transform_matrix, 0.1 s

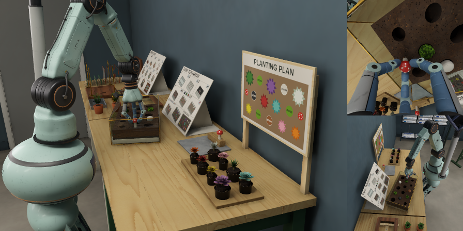R 317 215 110, 1 -6 -100, 95 31 -1, 23, tips 0 -19 146, 17 10 146, -17 10 146. Base. Camera 60 -1293 626, 27 91 -32, 95 -30 -4
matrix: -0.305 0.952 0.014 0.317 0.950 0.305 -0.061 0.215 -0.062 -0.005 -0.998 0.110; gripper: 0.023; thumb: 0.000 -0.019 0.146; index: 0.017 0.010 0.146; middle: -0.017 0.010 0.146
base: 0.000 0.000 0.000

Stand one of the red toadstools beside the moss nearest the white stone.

matrix: -0.305 0.952 0.014 0.317 0.950 0.305 -0.061 0.215 -0.062 -0.006 -0.998 0.109; gripper: 0.027; thumb: 0.000 -0.022 0.146; index: 0.019 0.012 0.146; middle: -0.020 0.012 0.146
